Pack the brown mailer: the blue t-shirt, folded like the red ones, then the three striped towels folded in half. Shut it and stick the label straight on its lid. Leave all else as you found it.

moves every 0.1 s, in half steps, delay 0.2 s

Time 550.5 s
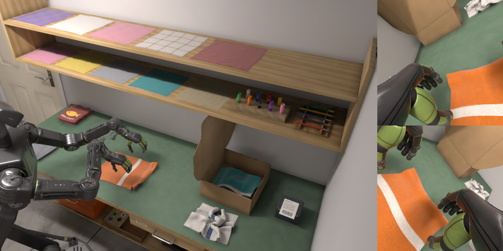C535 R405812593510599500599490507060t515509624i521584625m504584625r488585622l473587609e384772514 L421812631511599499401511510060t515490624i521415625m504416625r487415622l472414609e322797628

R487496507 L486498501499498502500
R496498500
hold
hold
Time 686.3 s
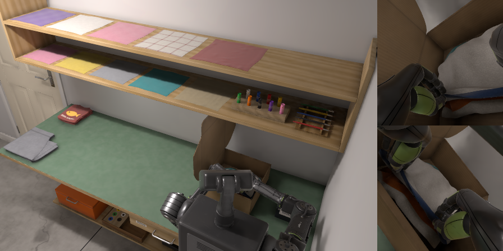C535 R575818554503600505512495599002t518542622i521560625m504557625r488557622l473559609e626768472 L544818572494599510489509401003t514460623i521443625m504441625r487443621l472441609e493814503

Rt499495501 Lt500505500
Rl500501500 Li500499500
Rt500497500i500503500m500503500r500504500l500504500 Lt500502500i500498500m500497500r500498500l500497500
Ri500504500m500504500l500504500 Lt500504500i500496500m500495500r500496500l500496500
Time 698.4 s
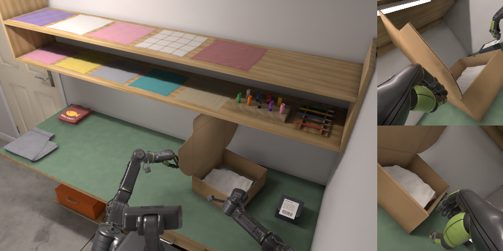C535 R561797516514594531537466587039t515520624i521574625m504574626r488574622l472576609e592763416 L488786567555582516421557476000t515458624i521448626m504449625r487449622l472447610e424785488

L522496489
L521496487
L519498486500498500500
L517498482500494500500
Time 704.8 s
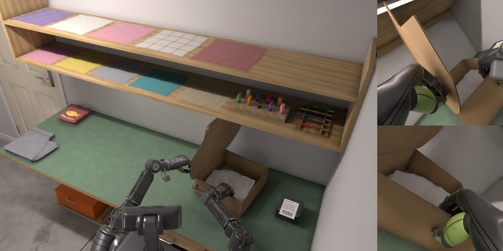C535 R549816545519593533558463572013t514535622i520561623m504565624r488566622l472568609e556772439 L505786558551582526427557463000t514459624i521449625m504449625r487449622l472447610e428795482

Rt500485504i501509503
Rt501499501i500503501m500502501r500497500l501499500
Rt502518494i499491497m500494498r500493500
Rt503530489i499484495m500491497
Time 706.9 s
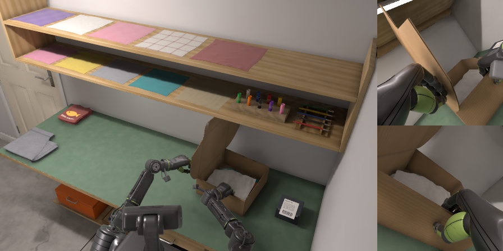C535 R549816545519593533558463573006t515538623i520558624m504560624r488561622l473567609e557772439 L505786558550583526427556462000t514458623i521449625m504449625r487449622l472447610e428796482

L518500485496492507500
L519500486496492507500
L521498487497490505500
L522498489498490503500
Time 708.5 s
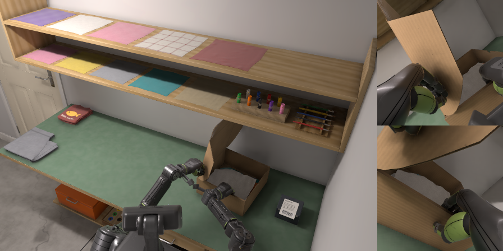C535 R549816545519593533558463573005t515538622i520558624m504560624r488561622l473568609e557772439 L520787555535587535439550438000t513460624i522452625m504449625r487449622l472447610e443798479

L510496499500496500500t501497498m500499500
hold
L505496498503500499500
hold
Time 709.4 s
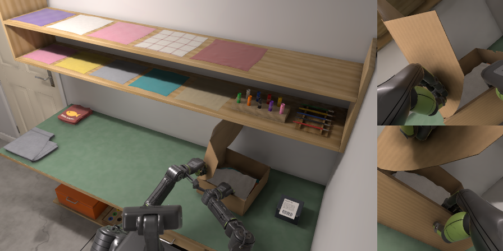C535 R549816545519593533558463573005t515539622i520558624m504560624r488561622l473568609e557772439 L522787556534587537442550436000t514460623i522451625m504451624r487449622l472447610e445798479

L516494495500492500500e509490505
L520496497500490500500e510490506
L522498498500490500500e515490506
L522496501500490500500t501496499e517488507
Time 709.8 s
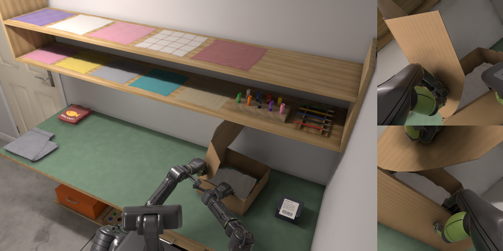C535 R549816545519592533558462572005t515539622i520559624m504560624r488562622l473568609e557772439 L524787556531587539446550433000t514460623i522450625m504451624r487449622l472447610e446797479

L524494502500492500500e517486507
L523496504500492500500i499501500e518484508
Rt502520492i500487495m501492497r500495498l500499500 L522496505499490502500e518482508
L522496505501490503500t500496500e517482510
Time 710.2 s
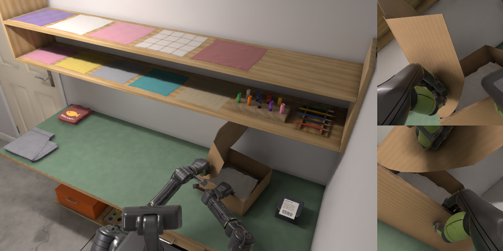C535 R549816545519592533558462572005t516540622i520559624m504560624r488561622l473567609e557772439 L528787557529586541451550429000t514459623i522449626m504451624r487449622l472447610e449795480

L521496507501492503500i500502499e517482510
L520498509499492502500e517480510
L520496509499492502500e517478510
L518498508499492502500e516478509
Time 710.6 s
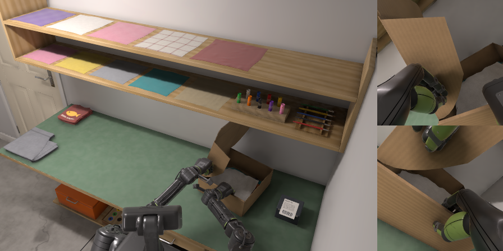C535 R549816545519592533558462572005t516540623i521560625m504560625r487561622l473567609e556772440 L531787559525586544457550425000t514459624i522449625m504451624r487449622l472447610e452792481

Ri499485495m500491496l500499500 L514498508500494500500e511480509
L509496505500496500500i499502499e506482510
L505496503e503484511
L502496501499498502500
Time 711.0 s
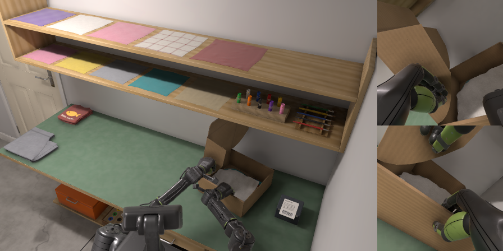C535 R549816545519593533558463572005t516539623i520559625m504559625r487560621l473566609e556772440 L534787561523586545461550423000t514458624i522449625m504450625r487449622l472447610e454789483

hold
hold
L499498497i500503499
L496498495
L491498491
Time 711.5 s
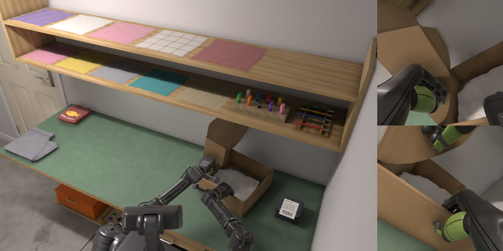C535 R549816545519593533558463572005t516539623i520559625m504559625r487560621l473566609e556772440 L534787561522587545462550422000t514458624i521449625m504450625r487449622l472447610e454788483

L489498487e483498506
Rt501521491i500485494r500497499 L486498483
L484498484
L486498483
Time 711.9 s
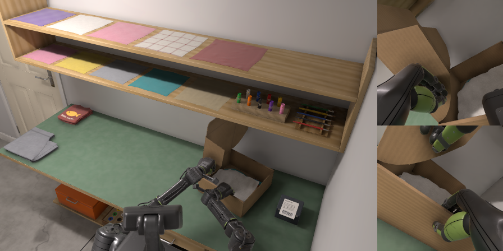C535 R549816545519593533558463572005t516539623i520559625m504559624r487560621l473566609e556772440 L532787559522586545462550422000t514458624i522449625m504449625r487449622l472447610e450789484

L487498486
L491498491t501496499
L495498493
hold
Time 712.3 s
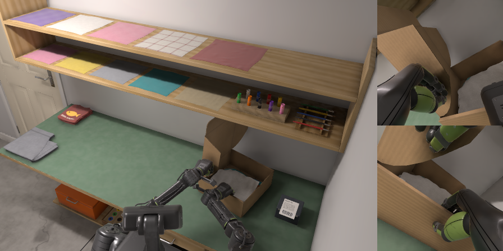C535 R549816545519593533558463572005t516539623i521559625m504559624r487560621l473566609e556772440 L529787556522587545462550422000t514458624i522449625m504449625r487449622l472447610e448791483

hold
hold
Rt500521491 L497498496500502500500
L496496495500504500500
L490496494500506500500
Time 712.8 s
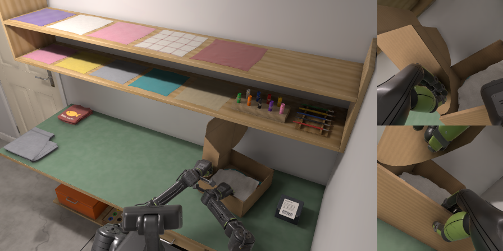C535 R549816545519593533558463572005t516539623i521559625m504559624r487560621l473566609e556772440 L529787556522587545461550422000t514457624i522449625m504449625r487449622l472447610e447791483

L486496492502510501500
L483498489502512501500
L482498488500514500500
L479498488500516500500t501497499
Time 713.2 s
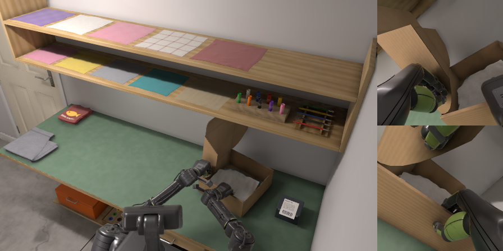C535 R549816545519593533558463572005t516539623i521559625m504559624r487560621l473566609e556772440 L527787555525586544457550425000t514457624i522449625m504449625r487449622l472447610e442792483

L479496488500514500500
L483496489500512500500
L485498490500512500500
L489498491500508500500
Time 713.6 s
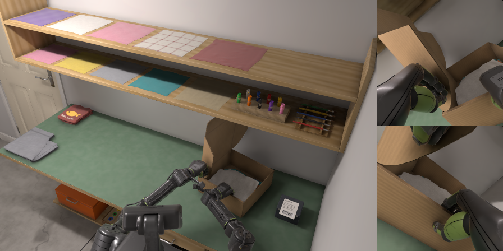C535 R549816545519593533558463572005t516539623i521559625m504559624r487560621l473566609e556772440 L522787553529587541449550430000t514458624i522449625m504449625r487449622l472447610e435792484

L494496494500504500500
L498496495500502500500
hold
Rt499521490r501498500 L502498497
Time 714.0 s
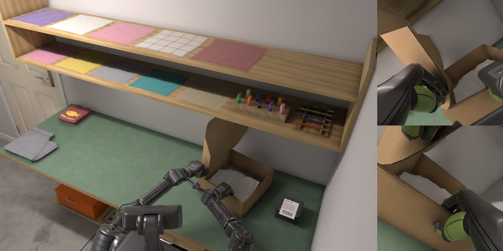C535 R549816545519593533558463572005t516539623i521559625m504559624r487560621l473566609e556772440 L520787552531587539446550433000t514458624i522449625m504449625r487449622l472447610e432792484

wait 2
L498498499500502500500
Rt499521491i499485493r500497499 L493498501500506500500t500497499
L486496504500510500500
L481496505500514500500
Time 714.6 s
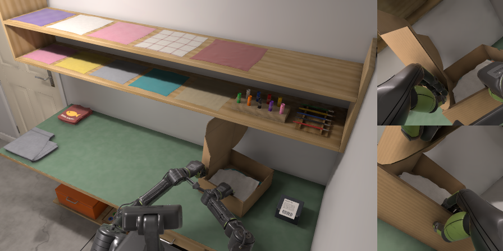C535 R549816545519593533558463572005t516539623i521559625m504559624r488560622l473566609e556772440 L520787552532587538445550433000t514458624i522449625m504449625r487449622l472447610e431792484

L476498507502518501500
L473498508502520501500
L473496508500520500500
L473496508500520500500
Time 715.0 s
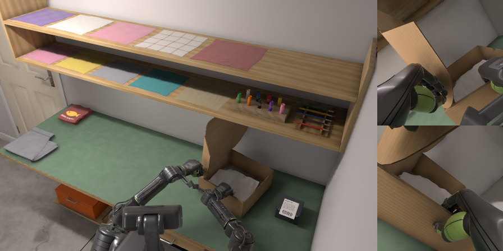C535 R549816545519593533558463572005t515539623i521559624m504559624r487560622l473566609e556772440 L516787554536587535437550440000t514458624i522449625m504448625r487449622l472447610e424789486

L476498507500520500500
L480498507500516500500
L486496504501512498500
L491496500501508498500
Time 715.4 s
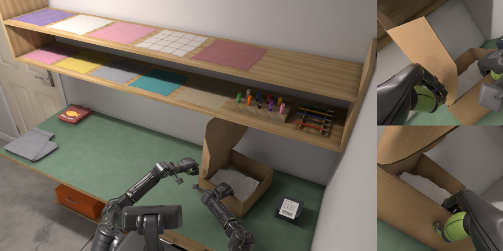C535 R549816545519593533558463572005t515539623i521559624m504559624r487560622l473566609e556772439 L510787556540587529429550450000t514458624i522449625m504448625r487449622l472447610e418785487

hold
L499498497
Lt501497499
hold
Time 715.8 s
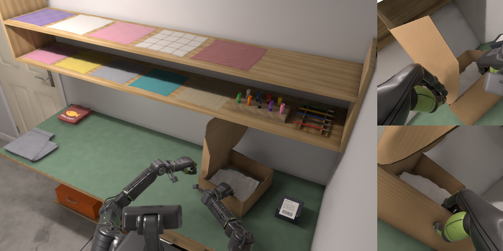C535 R549816545519593533558463572005t515539623i521559624m504559624r487560622l473566609e556772439 L508787557542586527427550453000t514458624i522449625m504448625r487449622l472447610e416785487

hold
R498498495 L499496497
R497498494 L496494495
R490498492500502500500 L487492495500502500500
R483498490500504500500 L481490494500504500500
R476498489500504500500 L475488495500504500500
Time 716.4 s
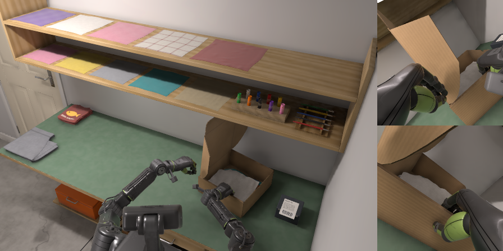C535 R548816545519593532559463572005t515539623i521559624m504559624r487560622l473566609e556772440 L507787556542586527427550454000t514458624i522449625m504448625r487449622l472447610e415784487

R475500488500504500500e484496507 L473488494500504500500
R472500489502504501500 L473488492500506500500
R470500488502504501500 L473488492
R471500486500504500500 L474488493499504502500
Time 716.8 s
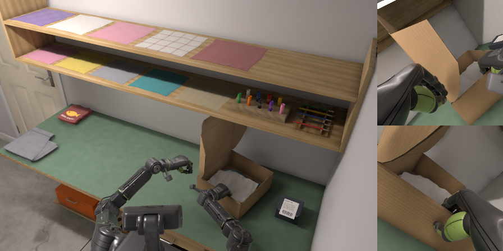C535 R544816543521593532561462570005t515539623i521559625m503559624r487560622l473565609e554772440 L501784556543586525426550456000t514458624i522449625m504448625r487449622l472447610e411783486

R473502487500504500500t499520492i500483493m501491496 L474488493500506500500
R473502487500504500500 L475488491500506500500
R471502486499502502500 L474488490500504500500
R469502485499502502500 L476486489500504500500
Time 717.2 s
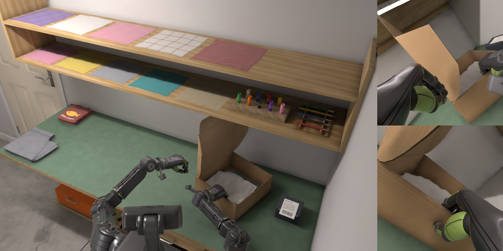C535 R540816541522592531564462567004t516540623i522560625m504559625r487560622l473565609e551772441 L496783554544587524424550459000t514458624i522449625m504448625r487449622l472447610e406782485

R472504484 L474488490500504500500
R476504486 L476490489500504500500
R476504485499502502500 L476488489500504500500
R476506485 L476486489502506501500
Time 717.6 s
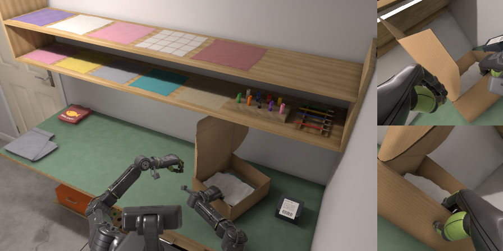C535 R535816539522593530565463566004t516540623i523560625m504559624r487559622l473565609e550773441 L490780552545586523423550461000t514458624i522449625m504448625r487449622l472447610e402781484

R475506484 L475488488
R475506484499500502500 L475488488500504500500
R475506484499502502500 L476488489498504499500
R475508484 L476488489499504502500
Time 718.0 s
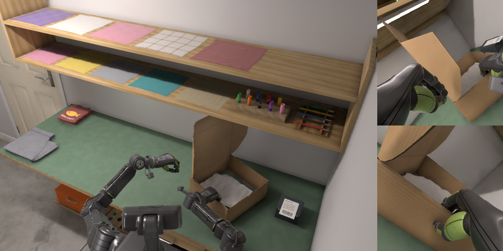C535 R530816536522593530566463565004t516540623i523560625m504559624r487559622l473565609e548774441 L485778550546586521422550464000t514458624i522449625m504448625r487449622l472447610e397780482

R475508484497502501500 L476488486499504502500
R473508483 L476486486500504500500e479488493
R473508483 L476488486500506500500
R473510483499500502500 L476488486
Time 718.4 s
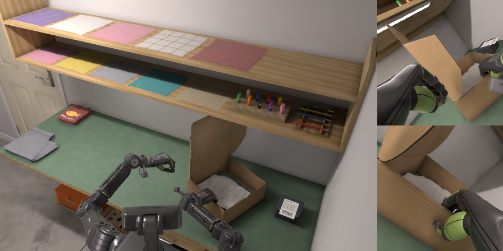C535 R526817534522593529568464564004t516540623i523560625m504559624r487559622l473565609e546775442 L479776548546587520420550466000t514458624i522449625m504448625r487449622l472447610e393778481

R473510483499502502500t497518491i497481492r500499500 L476488486500504500500
R475510484r500497499 L476488486500504500500
R476510482497500501500 L478488486500504500500
R477510480e490502501 L478488486500504500500
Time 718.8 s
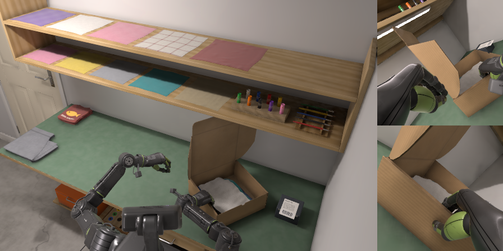C535 R521817531522593529569464563003t517541622i519562625m504558624r487557621l473565609e544776442 L474774545547587518419550468000t514458624i522449625m504448625r487449622l472447610e389776479

R473510478499500502500t496516493i501478491e490502501 L477486483500504500500
R475510479499502502500 L476486482500504500500
R475510479496502503500 L476486482500506500500
R477510480 L479488484
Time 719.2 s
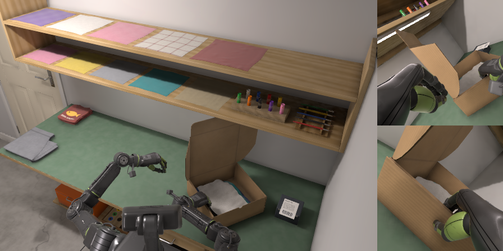C535 R518817528523593528570464562003t516542622i519562625m504558624r487556621l473565609e542776442 L469771542547587517419550471000t514458624i522449625m504448625r487449622l472447610e384775476

R478512481 L484490487500504500500
R482512483 L490492490
R486512488497500501500t495515493 L492496493
R490512490
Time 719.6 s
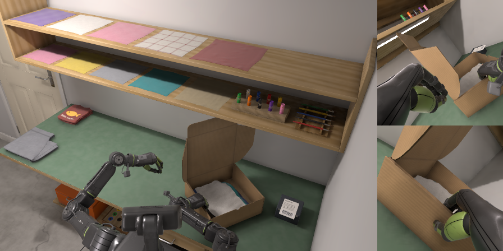C535 R515817526523593528571465561003t516542622i519562625m504558624r487556621l473565609e541777442 L465769540548586515418550473000t514458624i522449625m504448625r487449622l472447610e382773475

hold
hold
hold
hold
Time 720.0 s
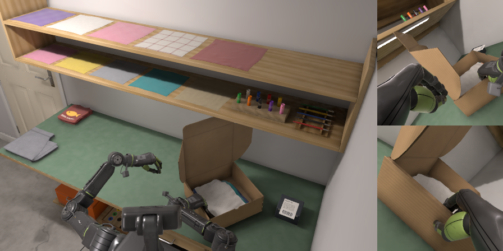C535 R514817525523593528571464561003t516542622i519562625m504558624r487556621l473565609e541777442 L464769540548586515418550473000t514458624i522449625m504448625r487449622l472447610e381773474

hold
R495510493496500503500
R497510494495500504500
R500508496494502506500t494515494
R502506497493504508500
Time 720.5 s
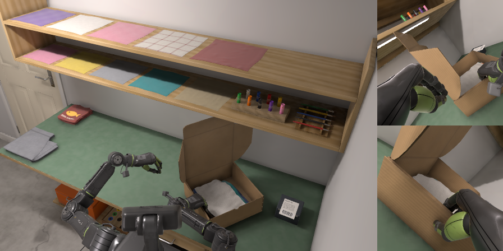C535 R514817525523594527571465561003t516542622i519562625m504558624r487556621l473565609e540776442 L465769540548586515418550473000t514458624i522449625m504448625r487449622l472447610e381773474

R501504498491504509500
R501504498491504509500e492484507 L500496496
R501502498491504509500
R503500499492504507500e493482508
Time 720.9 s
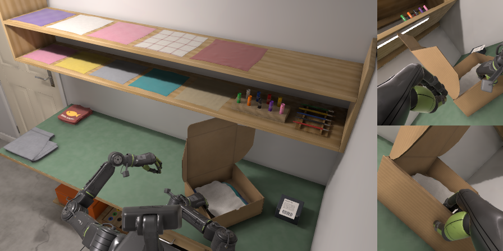C535 R515817526519596522575471560004t515541623i519561625m504558624r487556621l473565609e540774443 L465769540548586515418550473000t514458624i522449625m504448625r487449622l472447610e381773474

R503500499
R503500499496500503500t496513495i501484494m501495498
Rt499505498i501495498m500499499r501500500
R502502497t500500499i500502500m500502500r500502500l500501500
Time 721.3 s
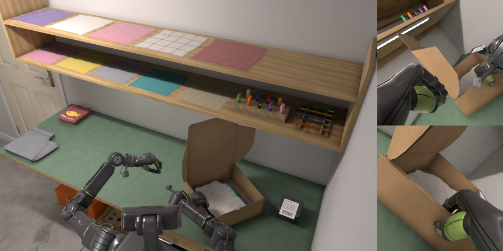C535 R515817527516597518577476559004t515539623i519559624m504557624r487556621l473565609e540772444 L464769540548586515418550473000t514458624i522449625m504448625r487449622l472447610e381773474

Rt500500499i500503500l500499500
Ri499501500l500498500
Rt499498500i499502500m500503500r500503500l500499500
Rt499492500i499507500m500507500r500509500l500505500
